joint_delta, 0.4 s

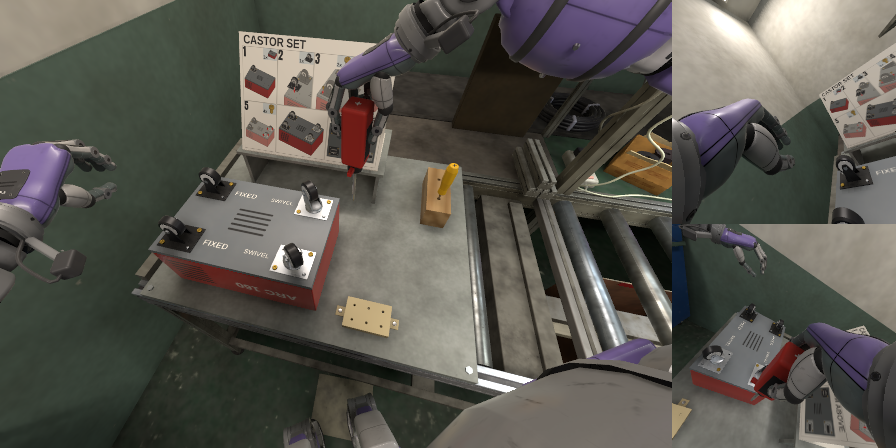R joints 103 63 -83 110 102 -61 -5, 437 -160 390, -4 5 -100, 60 80 2, 35, tips 18 20 125, 24 71 126, 6 70 125, -10 43 56. L joints 15 70 -17 134 -3 -39 72, 475 242 360, 70 -12 -71, -70 12 -71, 17, tips 15 -31 124, 21 -63 125, 4 -63 126, -13 -64 121. Torso joints 529. Base. Head -16 53. Camera 87 -21 636, 57 -17 -80, -28 -96 0

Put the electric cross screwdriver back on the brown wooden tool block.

R499556478486432525573485t502541484i498478493m499480492r500500500 L499502503501500500502501t500500500 B500500500 E500500
